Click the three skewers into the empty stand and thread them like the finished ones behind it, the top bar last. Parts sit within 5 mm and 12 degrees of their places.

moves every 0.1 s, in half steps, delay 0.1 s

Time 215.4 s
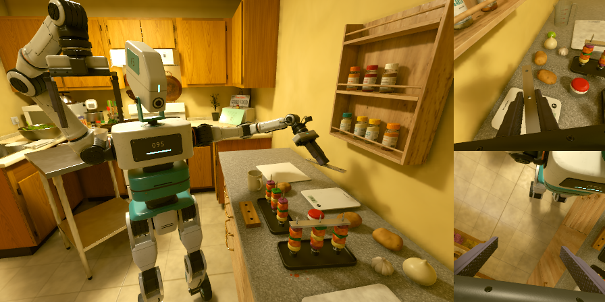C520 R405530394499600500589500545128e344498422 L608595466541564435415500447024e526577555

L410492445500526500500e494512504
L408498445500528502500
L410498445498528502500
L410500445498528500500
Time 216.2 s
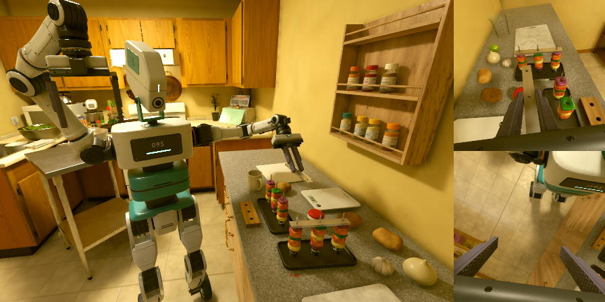C520 R405530394499600500589500545128e344498422 L569594442512564424401500484024e527578554

L472504484
hold
L500500500500502502500
hold
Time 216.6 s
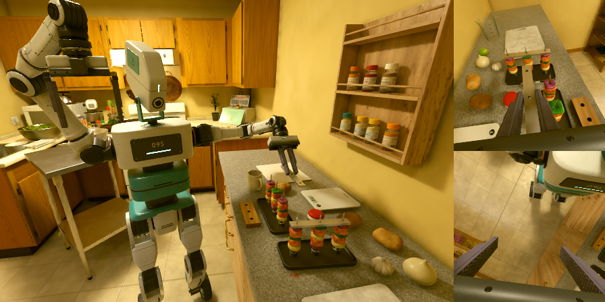C520 R405530394499600500589500545128e344498422 L565595440509564424401500488024e527578554

hold
L472502496500498498500
L442506492
L432508491
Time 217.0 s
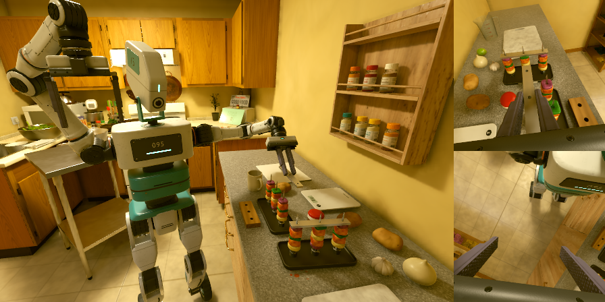C520 R405530394499600500589500545128e344498422 L559596439510564424401501487024e526578556

L436512494498500500500
L460516496e488510510
L484520498e494510504
L496522498
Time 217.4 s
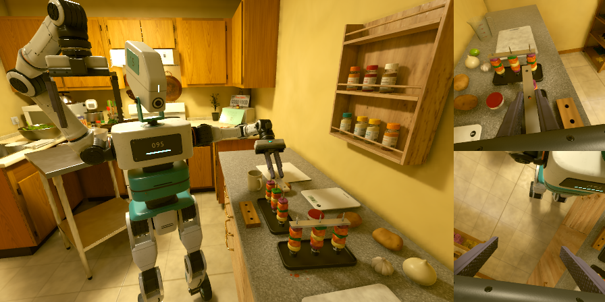C520 R405530394499600500589500545128e345498422 L550599438510564424401500487024e523580558

L500522500
L500526502
L500530500
L500534500
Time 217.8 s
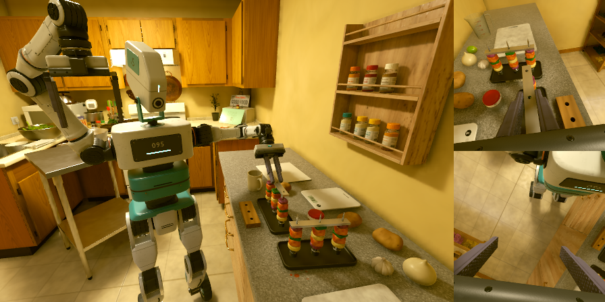C520 R405530394499600500589500545128e345498422 L550605438510564424401500487024e522580559

L500534500
L500520502
hold
L500500500
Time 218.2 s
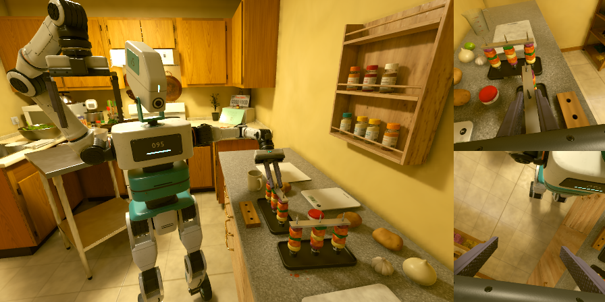C520 R405530394499600500589500545128e345498422 L550610438510564424401500487024e521580560

hold
L500500500500500500512
hold
hold
hold
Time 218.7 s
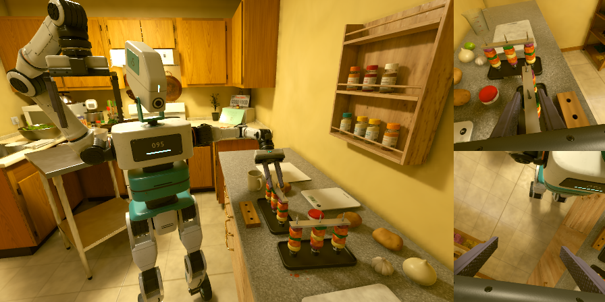C520 R405530394499600500589500545128e344498422 L550610438510564424401500487036e521579560

L500496500
L500476500
L500452500e510504488
L500430500e516502484
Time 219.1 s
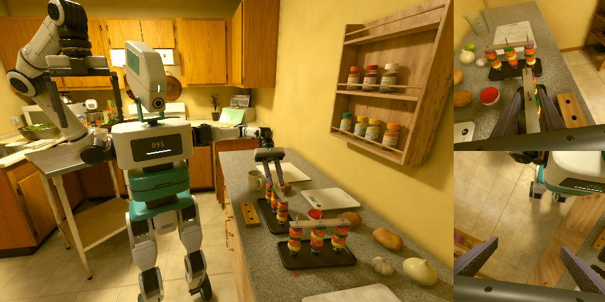C520 R405530394499600500589500545128e344498422 L550604438510564424401500487036e522580559

L500420506500500500524e516496486
L496428528e502502496
L492440552e484514512
L487464572500500500500e466526524
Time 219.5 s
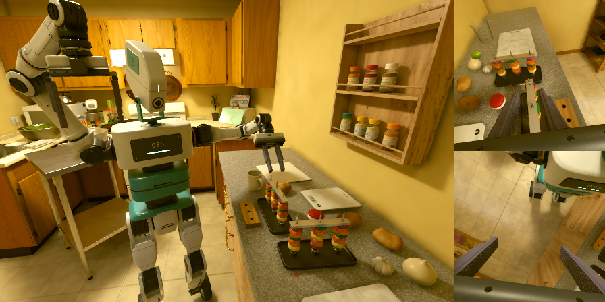C520 R405530394499600500589500545128e344498422 L549588444510564424401501487059e522581559

L487484580e454534530
L489494570
L492498552
L496500526
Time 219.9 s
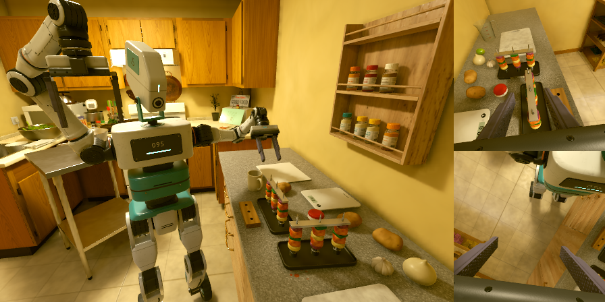C520 R405530395499600500589500545128e344498422 L547586460510564424401501487060e512587565

hold
L500502500
hold
hold
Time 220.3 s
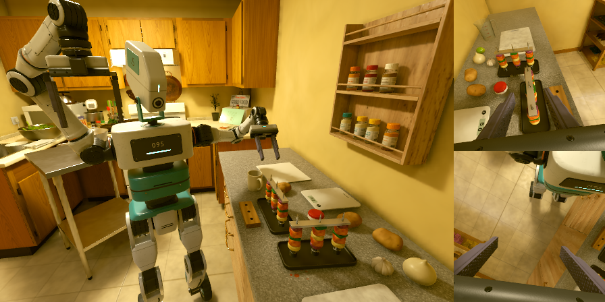C520 R405530394499600500589500545128e344498422 L547586460510564424401501487060e512588565

hold
hold
hold
hold
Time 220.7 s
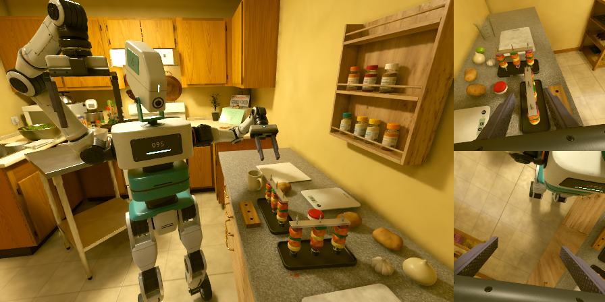C520 R405530394499600500589500545128e344498422 L547586460510564424401500487060e512588565

done
